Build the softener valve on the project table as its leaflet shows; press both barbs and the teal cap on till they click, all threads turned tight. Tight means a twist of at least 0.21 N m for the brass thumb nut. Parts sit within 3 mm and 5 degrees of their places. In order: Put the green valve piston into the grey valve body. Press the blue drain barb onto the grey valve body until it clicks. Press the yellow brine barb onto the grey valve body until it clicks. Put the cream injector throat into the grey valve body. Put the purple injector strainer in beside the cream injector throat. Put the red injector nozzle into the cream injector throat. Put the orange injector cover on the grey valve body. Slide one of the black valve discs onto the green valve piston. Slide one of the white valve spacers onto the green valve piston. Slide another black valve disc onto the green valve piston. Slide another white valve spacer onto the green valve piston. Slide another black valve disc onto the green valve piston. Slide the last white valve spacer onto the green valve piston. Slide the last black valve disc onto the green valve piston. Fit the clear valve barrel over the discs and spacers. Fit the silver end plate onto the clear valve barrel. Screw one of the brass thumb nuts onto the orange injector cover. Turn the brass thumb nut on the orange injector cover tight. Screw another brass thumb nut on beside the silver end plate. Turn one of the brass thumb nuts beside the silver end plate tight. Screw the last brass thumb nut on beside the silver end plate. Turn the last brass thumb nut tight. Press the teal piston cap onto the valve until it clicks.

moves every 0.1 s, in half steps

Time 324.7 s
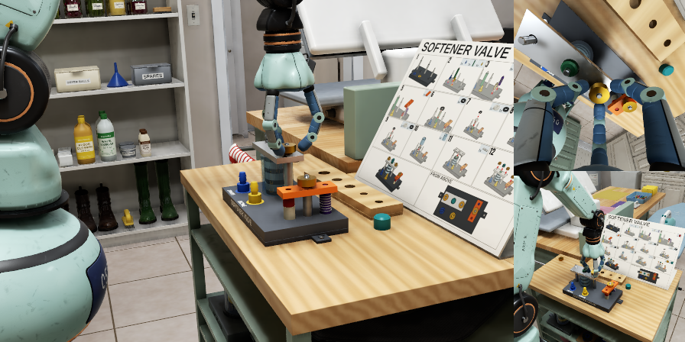C515 R510554489500600500559500419034t500475646i522513647m478513647e447436469

R500500500500384500500
R500500500500386500500t500499501
R500500500500384502500
R500500500498388502500
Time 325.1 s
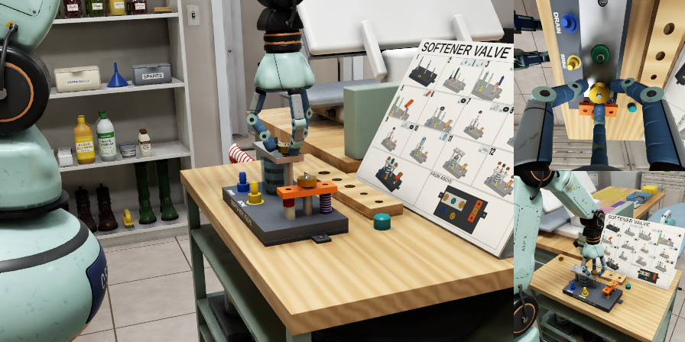C515 R510554489500600500600500493035t500474647i522513647m478513647e447436469

R500500500500386500500
R500500500500386500500
R500500500500386500500
R500500500500386500500
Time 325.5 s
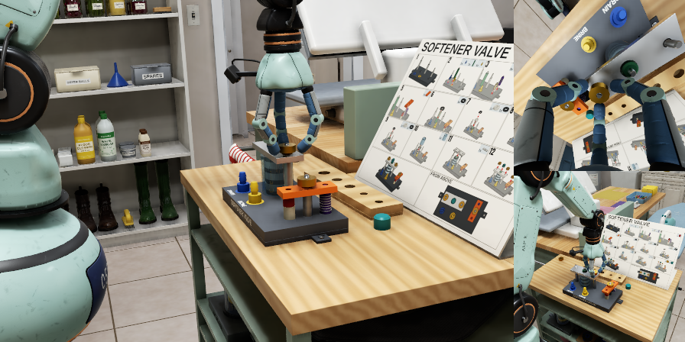C515 R510554489500600500578500563035t500474647i522513647m478513647e447436469

R500500500500384500500
R500500500500384500500
R500500500500386500500
R500500500500386500500
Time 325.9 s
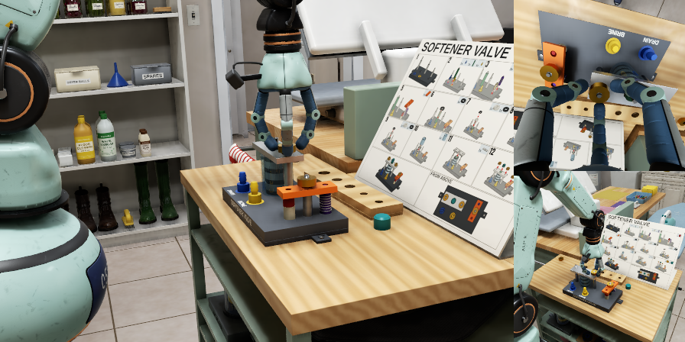C515 R510554489500600500491500600035t500474647i522513647m478513647e447436469

R500500500500386500500
R500500500498386500500
R500500500498386500500
R500500500500386500500
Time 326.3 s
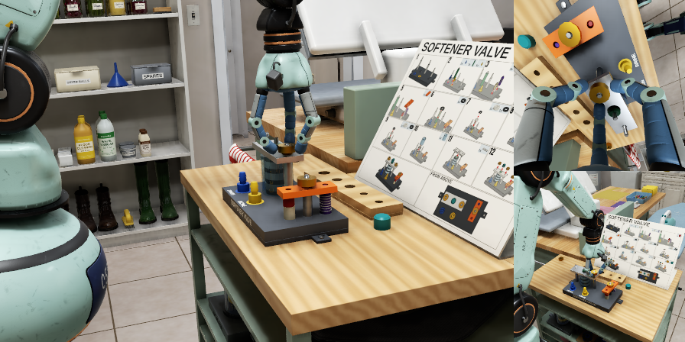C515 R510554489500600500425500566035t500474647i522513647m478513647e447436469

R500500500500386500500
R500500500500392500500
R500500500500434500500
hold
